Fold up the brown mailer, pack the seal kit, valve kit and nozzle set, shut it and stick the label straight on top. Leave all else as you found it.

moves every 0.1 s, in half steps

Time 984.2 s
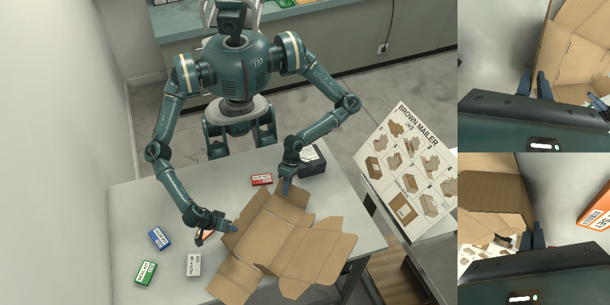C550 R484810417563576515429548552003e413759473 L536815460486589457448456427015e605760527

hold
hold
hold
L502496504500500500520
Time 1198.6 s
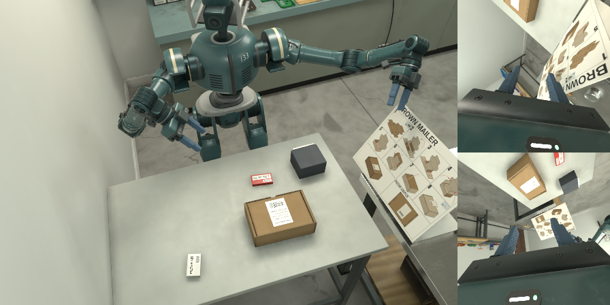C550 R462707442566574490514500599066e396726482 L632724482466568435578559522055e613735565

R443422502501500502500e463418521 L597498523509506478500
R452434502e463418523 L580498520508506480500
R467460501e480454514 L546498511
R491488500 L516500501
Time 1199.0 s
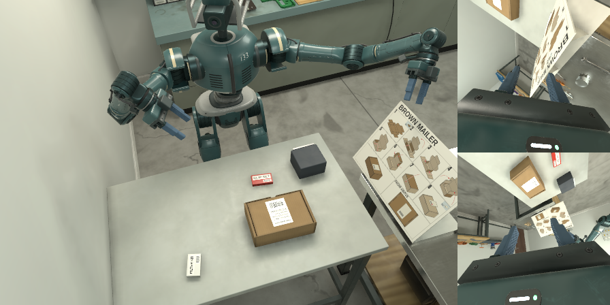C550 R453695443566575491514500599066e391713486 L645723486471573439584550520055e612724559

hold
L501502497
hold
hold
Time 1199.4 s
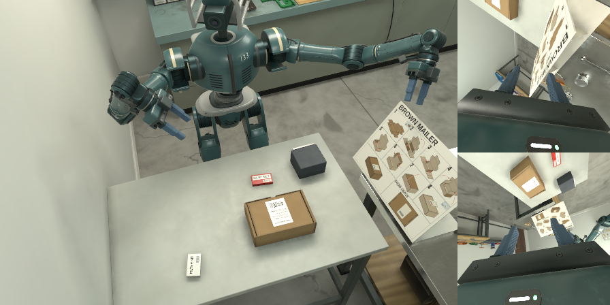C550 R453695442566575491514500599066e391713486 L646724486472574439584550521055e612724559

B504502500
R500500500 B516506500
B531512500
B542517501
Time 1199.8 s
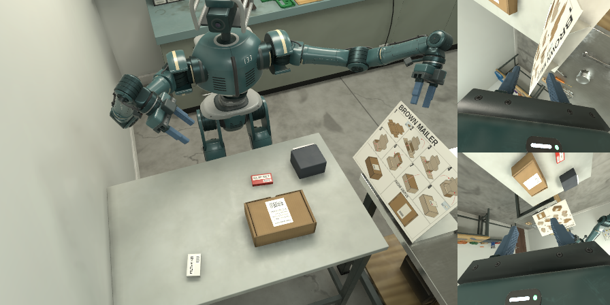C550 R458695435566574490514500599066e395713480 L651723479472574438584549521055e616724553

B544518501
B538516501
B525511500
B510504500
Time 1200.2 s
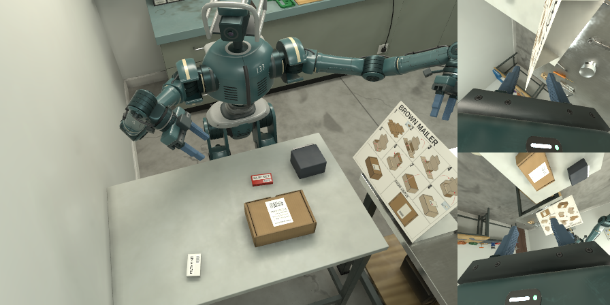C550 R469695422566575491514499599066e405713466 L661724466472574439584550521055e626724540

hold
L498498501
B494498500
B492497500
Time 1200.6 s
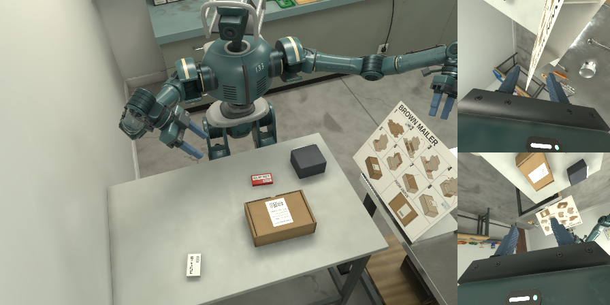C550 R467695424566575491514499599066e405713467 L659724467472574439584550521055e625724540

hold
hold
L503504496
hold
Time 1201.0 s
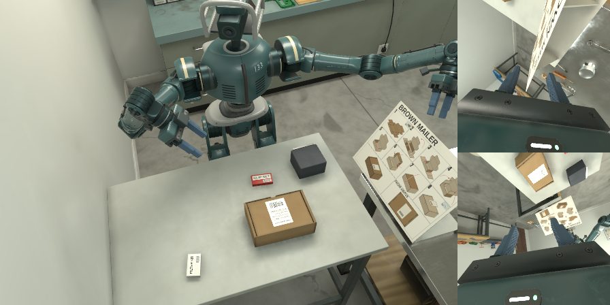C550 R467695424566575491514500599066e404713468 L659724468472574439584550521055e625725542

hold
hold
hold
R502502499
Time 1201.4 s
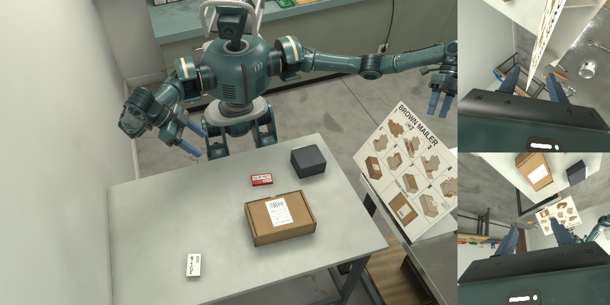C550 R467695425566575491514500599066e404713468 L659724469472574439584550521055e625725542

hold
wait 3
R500498500
hold
R500500500
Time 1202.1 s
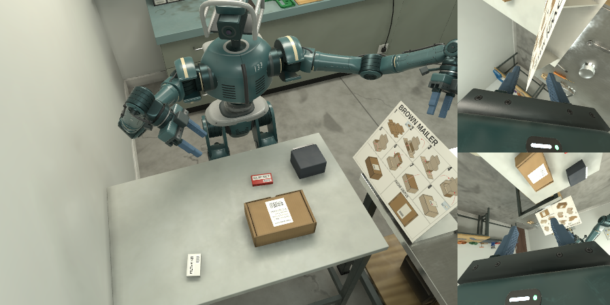C550 R467695425566575491514500599066e404713468 L659724469472574439584550521055e625725542

B499499500
B496499500
B495498500
B495498500
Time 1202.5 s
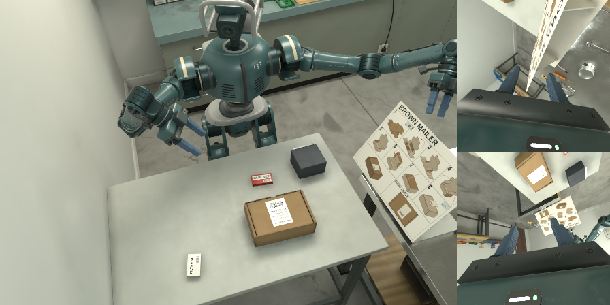C550 R466695426566575491514500599066e403713469 L658724470472574439584550521055e624725543

B501500500
Le504492507
Re500500500 Le505488520
Le505482524
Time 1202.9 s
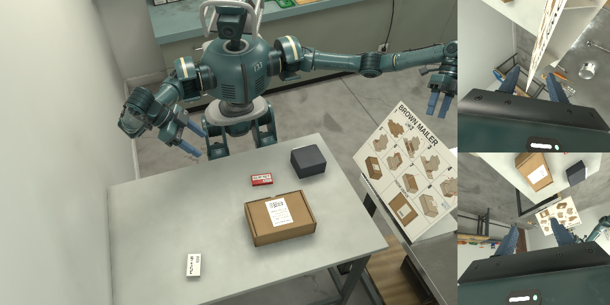C550 R466695425566575491514500599066e403713469 L658724469472574439584550521055e625723544

Le505484522
Le503486519
L501500497e502484517
Le501482520
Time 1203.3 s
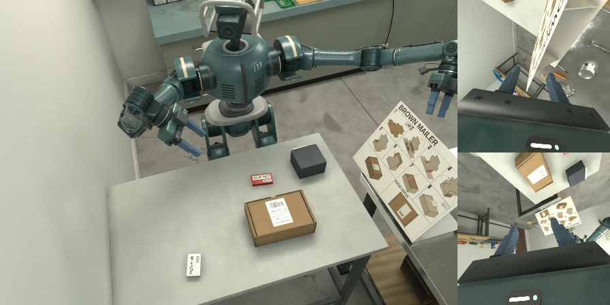C550 R466695426566575491514500599066e403713469 L658724469472574439584550521055e625720548

Le502480517
Le501482515
Le500484513
Le499486512
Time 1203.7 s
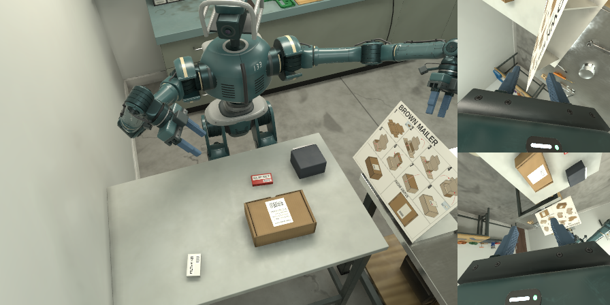C550 R466695426566575491514500599066e403713469 L658724469472574439584550521055e626716551

Le499484512
Le500482509
Le498482510
Le498482510
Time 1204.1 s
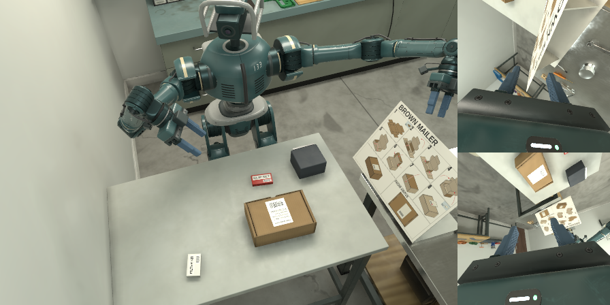C550 R466695426566575491514500599066e403713469 L658724469472574439584550521055e626712554

hold
Le497482508
hold
Le496480506
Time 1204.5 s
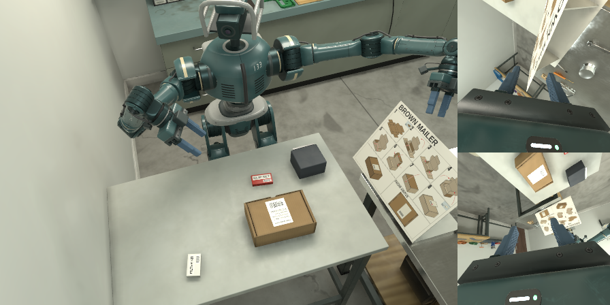C550 R466695426566575491514500599066e403713469 L658724469472574439584550521055e625709555

Le497478504
hold
L500500500
hold
hold
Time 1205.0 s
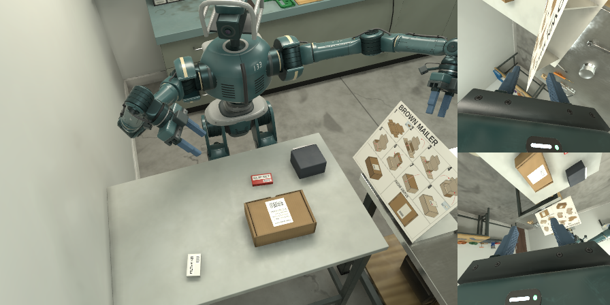C550 R466695426566575491514500599066e403713469 L658724469472574439584550521055e625706556

L501526479495500498500e502504499
L502554459490498498500
L495568446493498499500
L487566444496500500500
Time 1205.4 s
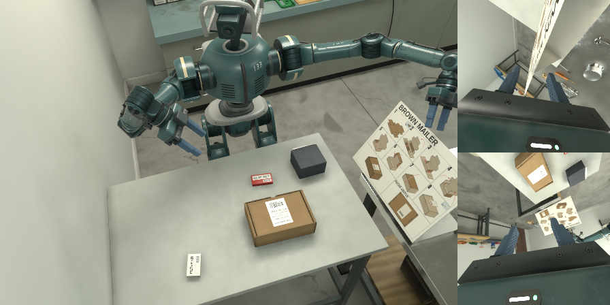C550 R466695426566575491514500599066e403713469 L657735461473571435584550519055e625709554

L484554450497500499500
L486538462
L490520480
L496508493
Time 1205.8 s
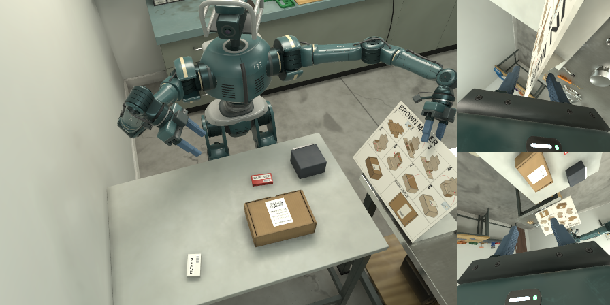C550 R466695426566575491514500599066e403713469 L654742454473571435584550519055e625711550

hold
L500498500500500500460
L500498500500500500460
L500500500500500500460
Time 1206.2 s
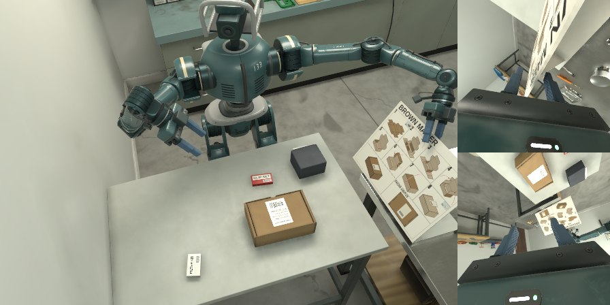C550 R466695426566575491514500599066e403713469 L654742454473570435584550519043e625711550

L500500500500500500460
L500500500500500500466
hold
hold
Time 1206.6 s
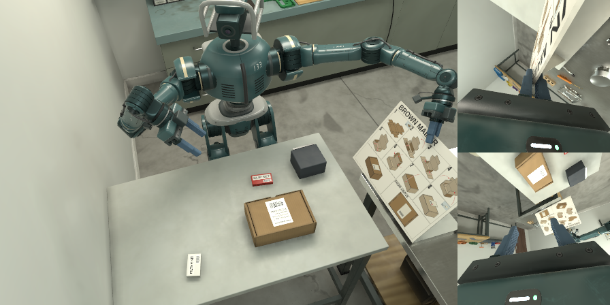C550 R466695426566575491514500599066e403713469 L654742454473570434584550519003e625711550

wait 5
L501498502
hold
hold
hold
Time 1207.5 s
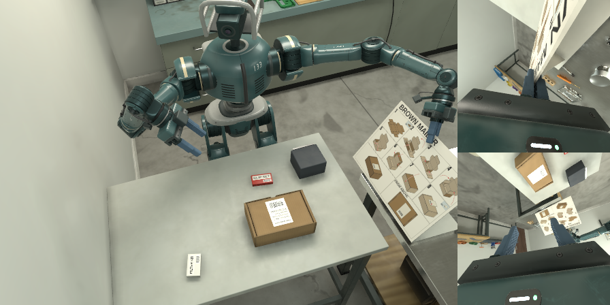C550 R466695426566575491514500599066e403713469 L655742454473571435584550519003e625711550

L494476492503502501500
L485454488507502501500
L462444483505506502500e487468479
L444450490503510501500
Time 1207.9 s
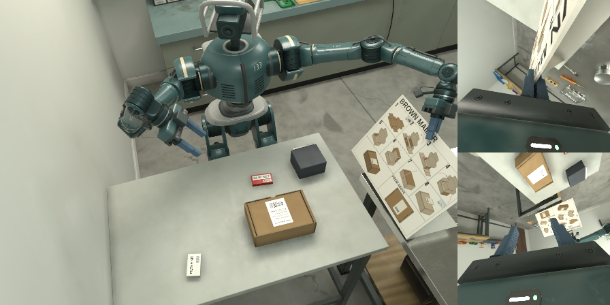C550 R466695426566575491514500599066e403713469 L649734452471574439585549519003e623707546

L428462496500514500500
L425476502500516500500
L429486502499514503500
L441492503499512503500
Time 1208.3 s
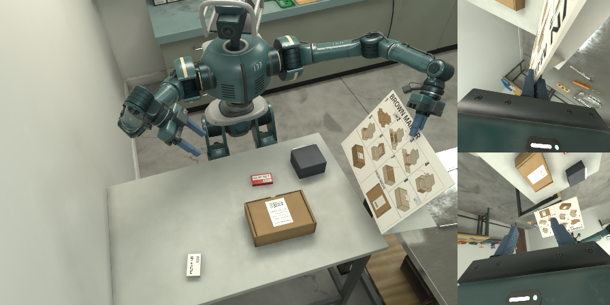C550 R466695426566575491514500599066e403713469 L634729452465574443586549510003e624705550

L465494502
hold
hold
hold
